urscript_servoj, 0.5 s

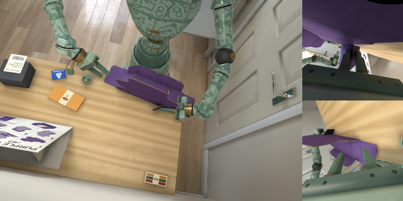R joints 59 56 -63 95 130 -67 41, 493 -189 101, 9 75 -66, 0 -66 -75, 50. L joints 53 28 -49 52 143 -86 117, 557 137 30, 0 -91 -42, 99 5 -10, 15. Torso joints 338. Base. Camera 933 38 948, -40 3 -92, -21 97 13
servoj([1.0316, 0.9809, -1.1076, 1.6648, 2.2684, -1.1675, 0.7227]) # right
rq_move(140) # right
servoj([0.9188, 0.4959, -0.8539, 0.9152, 2.4997, -1.5070, 2.0382]) # left
rq_move(220) # left
set_torso([0.338])
set_base([0.000, 0.000, 0.0000])

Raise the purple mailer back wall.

servoj([1.0236, 0.9560, -1.1849, 1.5458, 2.5407, -1.0727, 1.3239]) # right
servoj([0.9195, 0.4945, -0.8544, 0.9116, 2.4968, -1.5067, 2.0354]) # left
rq_move(255) # left
